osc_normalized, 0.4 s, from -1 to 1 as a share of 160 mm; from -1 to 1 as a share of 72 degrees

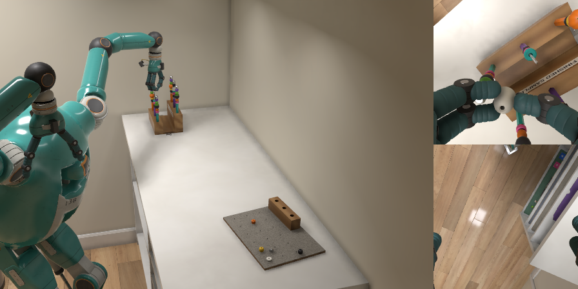R 278 -284 1166, -1 0 -100, 47 88 0, 126, tips 0 -75 146, 12 74 147, -12 74 147. L 107 769 1000, -1 -3 -100, 11 99 -3, 10, tips 0 15 130, 12 -12 131, -12 -12 130. Base. Camera 1027 -1268 1772, -26 86 -43, 96 29 0

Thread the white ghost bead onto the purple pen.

[0.000, 0.000, 0.000, 0.000, 0.000, 0.000, -1.00, 0.000, 0.000, 0.000, 0.000, 0.000, 0.000, 0.000, 0.000, 0.000, -0.124, 0.105, -0.048, -0.007, 0.002, 0.000, 1.00, 0.000, 0.000, 0.000, 0.000, 0.000, 0.000, 0.000, 0.000, 0.000, 0.000, 0.000, 0.000]
